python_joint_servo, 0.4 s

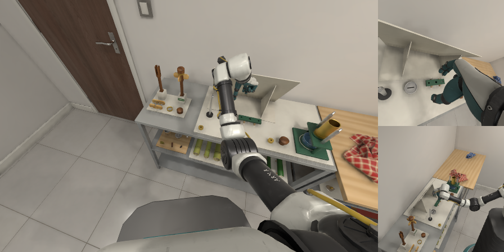R joints 45 0 72 -30 -93 48, 607 -320 225, 0 -1 -100, 55 -83 1, 65, tips 15 7 125, 24 87 126, 7 87 126, -10 40 66, -21 40 59. Torso joints 410. Base. Camera 71 -11 705, 60 -6 -80, -10 -99 0
arm.servo_j([0.777, 0.007, 1.261, -0.527, -1.620, 0.840])
arm.gripper.move(0.065)
arm.move_thumb(0.015, 0.007, 0.125)
arm.move_index(0.024, 0.087, 0.126)
arm.move_middle(0.007, 0.087, 0.126)
arm.move_ring(-0.010, 0.040, 0.066)
arm.move_little(-0.021, 0.040, 0.059)
torso.move(0.410)
base.move(0.000, 0.000, 0.000)

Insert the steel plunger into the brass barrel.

arm.servo_j([0.858, -0.151, 1.065, -0.609, -1.483, 0.836])
arm.move_ring(-0.010, 0.041, 0.066)
